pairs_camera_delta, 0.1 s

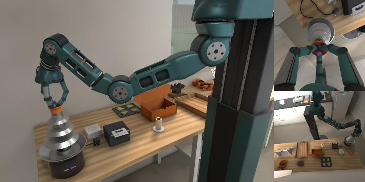R -330 49 703, 1 93 36, 89 16 -43, 18, tips 0 -18 151, 15 8 151, -15 9 151. Base. Camera 1387, -3 -93 -36

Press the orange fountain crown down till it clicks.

position x=+1 y=-27 z=-7 rotation rx=+0.3 ry=+0.2 rz=-0.5 grip=+37 thumb thumb_x=+0 thumb_y=-21 thumb_z=+4 index index_x=+21 index_y=+12 index_z=+4 middle middle_x=-19 middle_y=+11 middle_z=+4 | base forward=+0 left=+0 turn_left=+0.0
